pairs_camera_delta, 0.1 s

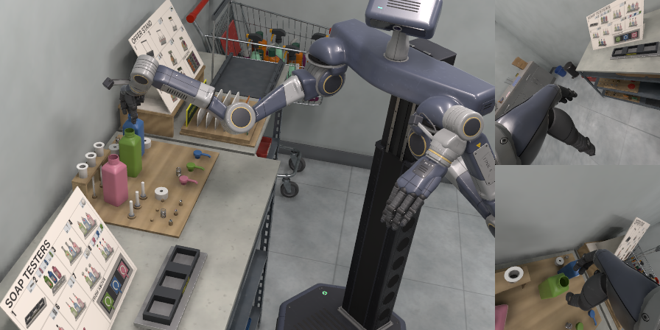R -367 -157 2018, -6 82 57, -45 -53 72, 46, tips 15 16 124, 24 78 125, 7 78 125, -10 40 66, -21 39 60. L 359 104 1475, -6 82 57, 79 -31 52, 96, tips 15 12 123, 21 -106 124, 4 -106 125, -13 -107 122, -28 -104 102. Base. Camera 1286, 6 -82 -57

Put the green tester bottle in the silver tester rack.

R: position x=-9 y=+9 z=+19 rotation rx=-0.1 ry=+1.3 rz=+0.8 thumb thumb_x=+0 thumb_y=+0 thumb_z=+0 index index_x=+0 index_y=+1 index_z=+0 middle middle_x=+0 middle_y=+0 middle_z=+0 ring ring_x=-1 ring_y=+0 ring_z=+0 little little_x=+1 little_y=+0 little_z=+0 | L: position x=+0 y=+0 z=+0 | base forward=+0 left=+0 turn_left=+0.0
